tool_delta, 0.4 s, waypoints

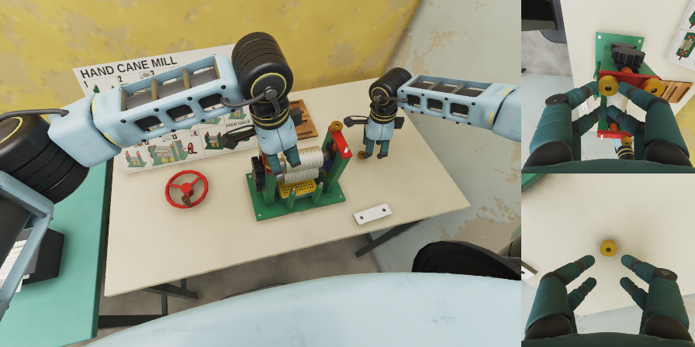R 333 596 428, 20 98 -4, 17 0 98, 34, tips 19 -25 131, 19 25 131, -19 25 131, -19 -26 131. L 39 421 277, 18 98 5, -31 1 95, 20, tips 18 18 131, 19 -18 131, -19 -7 127, -19 5 127. Base. Camera 649, 0 87 50, 100 0 0

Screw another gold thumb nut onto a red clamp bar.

R500500500500500500501t500500500i500500500m500501500r500500500 L509484499523500622485t500487496i500521491m500507497r500493497 B500500500
